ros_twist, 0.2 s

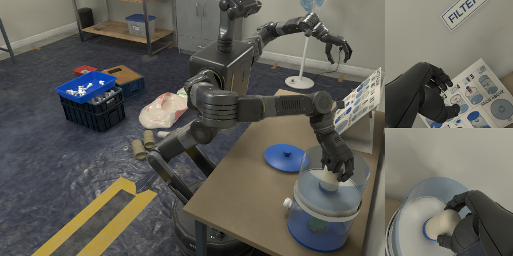R 540 -270 275, -1 0 -100, 90 -44 -1, 45, tips 15 17 124, 25 76 125, 6 77 125, -9 40 62, -21 40 56. L 411 391 376, 35 -1 -94, -94 0 -35, 38, tips 15 -21 124, 21 -73 125, 4 -74 125, -12 -73 122, -28 -76 109. Base. Camera 558 -1103 940, -45 70 -56, 85 52 -3

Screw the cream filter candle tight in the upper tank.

right_twist: {linear: {x: 0.000, y: -0.004, z: -0.001}, angular: {x: -0.01, y: -0.01, z: -1.98}}
right_gripper: {position: 0.030}
right_thumb: {thumb_x: -0.006, thumb_y: -0.038, thumb_z: 0.023}
right_index: {index_x: 0.000, index_y: 0.026, index_z: 0.008}
right_middle: {middle_x: 0.001, middle_y: 0.022, middle_z: 0.015}
right_ring: {ring_x: 0.000, ring_y: 0.000, ring_z: -0.014}
right_little: {little_x: -0.001, little_y: 0.001, little_z: -0.006}
left_twist: {linear: {x: 0.002, y: 0.002, z: -0.002}, angular: {x: 0.00, y: 0.00, z: 0.00}}
left_gripper: {position: 0.037}
left_thumb: {thumb_x: 0.000, thumb_y: 0.000, thumb_z: 0.000}
left_index: {index_x: 0.000, index_y: 0.000, index_z: 0.000}
left_middle: {middle_x: 0.000, middle_y: 0.000, middle_z: 0.000}
left_ring: {ring_x: 0.000, ring_y: 0.000, ring_z: 0.000}
left_little: {little_x: 0.000, little_y: 0.000, little_z: 0.000}
cmd_vel: {linear: {x: 0.000, y: 0.000}, angular: {z: 0.00}}
